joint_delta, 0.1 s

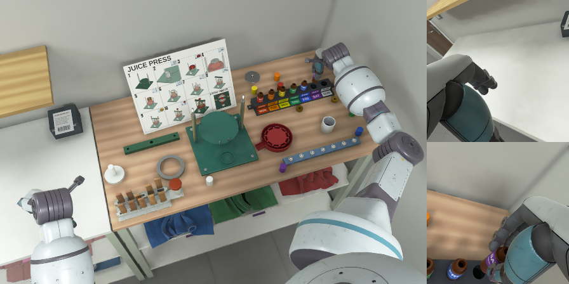R joints -29 60 54 67 43 -61 34, 243 -1083 123, 1 0 -100, 27 -96 1, 19, tips 21 38 153, 34 76 154, 9 78 154. L joints 69 13 -48 86 27 -94 45, 808 -34 291, 0 0 -100, -100 0 0, 119, tips 21 13 152, 30 -130 154, 6 -130 154. Torso joints 568. Base. Camera 157 163 1406, 23 -48 -84, -91 -41 -1

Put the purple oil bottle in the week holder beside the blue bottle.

R510496482489498515500484t501508498i499495499m500496498 Lt500500500i500500500m500500500 B500500500
